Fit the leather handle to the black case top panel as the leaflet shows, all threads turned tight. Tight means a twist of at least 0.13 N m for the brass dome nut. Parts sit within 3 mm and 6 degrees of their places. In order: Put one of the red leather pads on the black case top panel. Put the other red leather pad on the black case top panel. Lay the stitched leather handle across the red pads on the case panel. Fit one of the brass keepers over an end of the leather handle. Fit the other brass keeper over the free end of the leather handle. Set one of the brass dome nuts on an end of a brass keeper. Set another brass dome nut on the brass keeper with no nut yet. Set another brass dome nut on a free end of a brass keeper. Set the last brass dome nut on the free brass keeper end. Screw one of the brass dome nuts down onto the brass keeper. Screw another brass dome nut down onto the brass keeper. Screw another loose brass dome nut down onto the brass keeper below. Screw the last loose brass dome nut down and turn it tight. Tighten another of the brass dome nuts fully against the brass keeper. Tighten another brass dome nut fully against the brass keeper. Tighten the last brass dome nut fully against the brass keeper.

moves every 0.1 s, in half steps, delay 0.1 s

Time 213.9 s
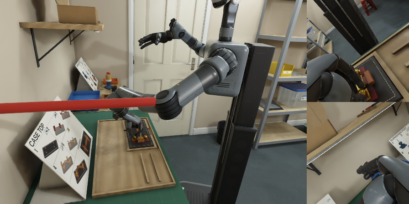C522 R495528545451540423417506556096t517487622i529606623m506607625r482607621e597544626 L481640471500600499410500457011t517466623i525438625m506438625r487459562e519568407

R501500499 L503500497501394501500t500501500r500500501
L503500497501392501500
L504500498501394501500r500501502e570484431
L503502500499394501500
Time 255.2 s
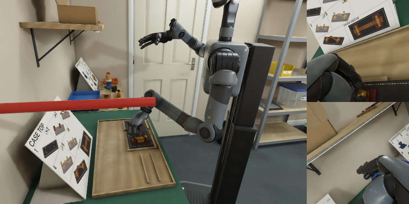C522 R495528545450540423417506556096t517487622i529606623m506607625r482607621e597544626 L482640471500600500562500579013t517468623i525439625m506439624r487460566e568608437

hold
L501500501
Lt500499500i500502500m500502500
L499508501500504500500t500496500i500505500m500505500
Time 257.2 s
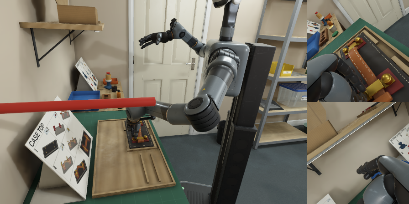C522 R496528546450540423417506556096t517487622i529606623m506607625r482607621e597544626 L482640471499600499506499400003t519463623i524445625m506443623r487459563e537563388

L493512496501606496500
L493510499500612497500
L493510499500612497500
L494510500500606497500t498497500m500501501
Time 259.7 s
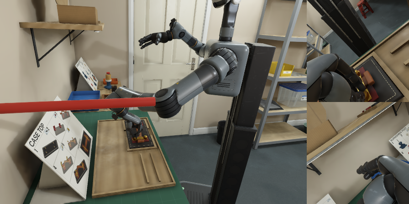C522 R495528545450540423417506556096t517487622i529606623m506607625r482607621e597544626 L481640471501600500403501477000t517459622i524444624m506444624r487459562e516567411

Lt500509502i501494501m500494501r500501505
L499510499t500508502i501494501r500500503
Lt500504501i501494501m500496501
Lt500501500i501493501m500497501
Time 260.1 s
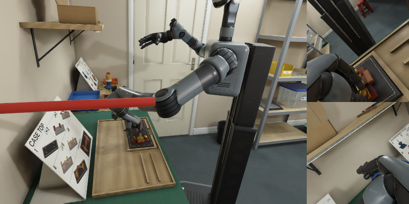C522 R495528545450540423417506556096t517487622i529606623m506607625r482607621e597544626 L481640471500600500403500477012t517469624i525442623m506438624r487460567e516567412

L501506499m500499500
L501496499i501493502
L501482499500498500500i501494502m500501500
L499466504500484500500i500501500
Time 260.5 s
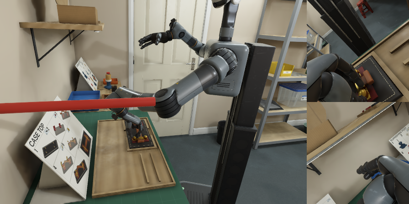C522 R495528545451540423417506556096t517487622i529606623m506607625r482607621e597544626 L481639471500600499403500476016t517468624i525435625m506438625r487460567e516566411

L498462511500464500500i500503500
L496466519500444500500
L497472524501430501500i500502500
L494478530501420501500
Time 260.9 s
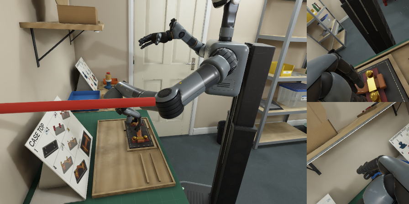C522 R495528545451540423417506556096t517487622i529606623m506607625r482607621e597544626 L480631475500600499419500441014t517468624i525437625m506438625r487460567e520565404

L493482537500412500500e532494459
L493488540500410500500e531492461
L492492541500410503500e533498465
L493496543500410503500
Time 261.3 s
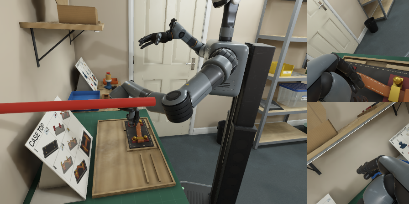C522 R495528545451540423417506556096t517487622i529606623m506607625r482607621e597544626 L478628483500600498474499403014t517468624i525438625m506438625r487460567e526564396

L493496543500410503500
L492498544500410503500
L493500546501412501500e532558513
L493498548503410503500e537582534
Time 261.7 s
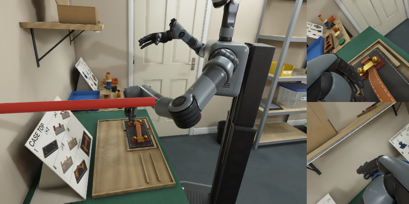C522 R495528545451540423417506556096t517487622i529606623m506607625r482607621e597544626 L476628493502600499540498409014t517468624i525438625m506438625r487460567e532571396

L492496547500410506500
L490498546499410504500
L492502544499410504500
L492506544499410504500
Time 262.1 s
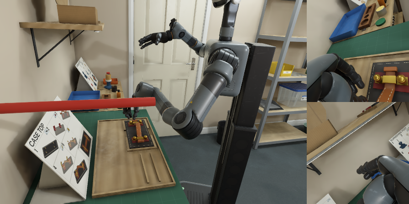C522 R495528545451540423417506556096t517487622i529606623m506607625r482607621e597544626 L474627502501600500589499455014t517468624i525438625m506438625r487460567e537589411

L492510544497408503500
L493512543497412503500e495538618
L494516538497418503500e494524612
L494526530497432503500e499514595
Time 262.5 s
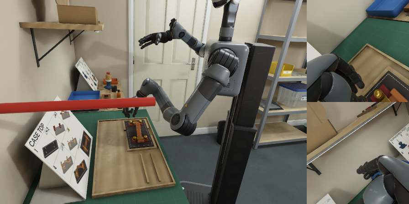C522 R495528545450540423417506556096t517487622i529606623m506607625r482607621e597544626 L472630511501600500598499519014t517468624i525438625m506438625r487460567e537598435

L498538523499448501500e504508575
L499540513499468501500
L500534506
L500520500
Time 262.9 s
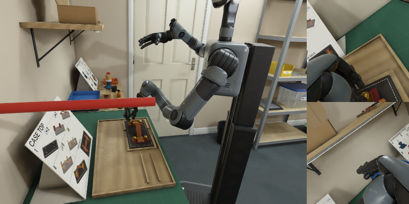C522 R495528545450540423417506556096t517487622i529606623m506607625r482607621e597544626 L472638514500600500590500544014t517468624i525438625m506438625r487460567e538599446

L500508500500500500500
hold
hold
L501502499t500499500i500502500m500501500
